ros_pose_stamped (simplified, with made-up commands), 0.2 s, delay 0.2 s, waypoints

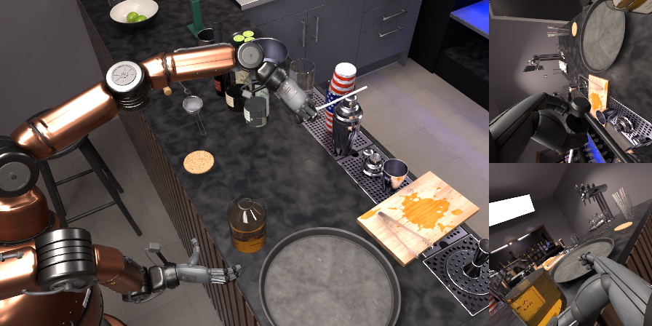R 475 246 85, 32 94 -13, 95 -32 0, 81, tips 13 -32 89, 18 110 90, 3 111 91, -11 111 88. L 625 596 287, 50 45 -74, -67 74 -1, 33, tips 12 -16 104, 20 -62 105, 5 -62 105, -9 -36 47. Camera 761 -270 1055, -24 63 -74, 95 30 -5
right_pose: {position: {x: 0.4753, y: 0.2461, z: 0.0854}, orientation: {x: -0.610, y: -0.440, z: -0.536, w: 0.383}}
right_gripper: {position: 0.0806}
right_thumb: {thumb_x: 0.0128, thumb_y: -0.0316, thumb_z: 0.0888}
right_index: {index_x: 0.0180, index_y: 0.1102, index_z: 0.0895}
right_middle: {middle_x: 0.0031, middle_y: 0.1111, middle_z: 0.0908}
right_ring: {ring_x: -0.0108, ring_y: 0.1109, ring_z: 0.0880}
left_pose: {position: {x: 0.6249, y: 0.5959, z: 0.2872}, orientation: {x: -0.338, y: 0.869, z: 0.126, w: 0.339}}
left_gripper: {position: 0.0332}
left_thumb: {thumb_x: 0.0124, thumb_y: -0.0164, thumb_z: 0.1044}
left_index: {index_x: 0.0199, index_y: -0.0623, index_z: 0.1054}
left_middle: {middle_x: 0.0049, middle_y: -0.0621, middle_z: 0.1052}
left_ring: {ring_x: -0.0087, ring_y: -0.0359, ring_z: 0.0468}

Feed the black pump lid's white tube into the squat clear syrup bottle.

right_pose: {position: {x: 0.4750, y: 0.2463, z: 0.0860}, orientation: {x: -0.611, y: -0.438, z: -0.536, w: 0.384}}
right_thumb: {thumb_x: 0.0133, thumb_y: -0.0320, thumb_z: 0.0884}
right_index: {index_x: 0.0181, index_y: 0.1105, index_z: 0.0894}
right_middle: {middle_x: 0.0030, middle_y: 0.1111, middle_z: 0.0914}
right_ring: {ring_x: -0.0109, ring_y: 0.1109, ring_z: 0.0879}
left_pose: {position: {x: 0.6213, y: 0.5888, z: 0.2943}, orientation: {x: -0.382, y: 0.852, z: 0.102, w: 0.344}}
left_gripper: {position: 0.0185}
left_thumb: {thumb_x: 0.0148, thumb_y: -0.0396, thumb_z: 0.0983}
left_index: {index_x: 0.0189, index_y: -0.0508, index_z: 0.1031}
left_middle: {middle_x: 0.0046, middle_y: -0.0506, middle_z: 0.1019}
left_ring: {ring_x: -0.0086, ring_y: -0.0350, ring_z: 0.0475}
